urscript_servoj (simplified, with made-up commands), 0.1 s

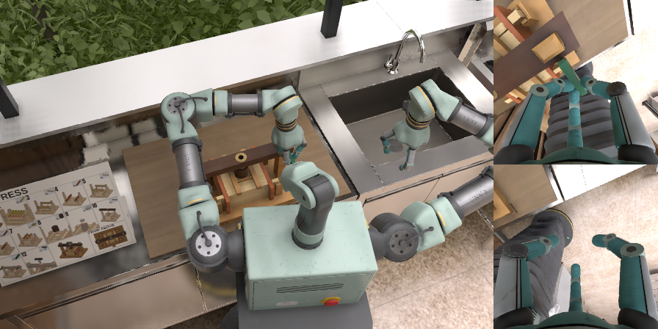R joints 131 70 -104 127 -109 126 -42, 331 -338 308, 0 0 -100, -57 -82 0, 59, tips 0 -38 146, 32 18 146, -33 19 146. L joints 102 15 -90 108 -105 99 -12, 401 -30 233, -5 -13 -99, 27 -96 11, 8, tips 0 16 147, 7 -7 144, -7 -7 144. Torso joints 402. Base. Camera -394 163 1352, 57 -4 -82, -7 -100 0
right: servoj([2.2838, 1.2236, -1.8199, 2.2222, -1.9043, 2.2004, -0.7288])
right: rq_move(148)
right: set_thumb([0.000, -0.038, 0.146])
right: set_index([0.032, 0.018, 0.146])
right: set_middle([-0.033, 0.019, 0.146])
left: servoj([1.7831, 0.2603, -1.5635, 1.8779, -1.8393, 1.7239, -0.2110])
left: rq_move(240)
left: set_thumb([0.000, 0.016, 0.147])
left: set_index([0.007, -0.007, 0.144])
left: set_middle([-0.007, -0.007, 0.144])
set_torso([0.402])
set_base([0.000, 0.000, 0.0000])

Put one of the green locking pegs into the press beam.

right: rq_move(149)
right: set_thumb([0.000, -0.037, 0.146])
left: servoj([1.7830, 0.2654, -1.5642, 1.8812, -1.8396, 1.7237, -0.2125])
left: rq_move(255)
left: set_thumb([0.000, 0.009, 0.144])
left: set_index([0.004, -0.003, 0.141])
left: set_middle([-0.004, -0.002, 0.142])
set_base([0.000, 0.000, -0.0003])
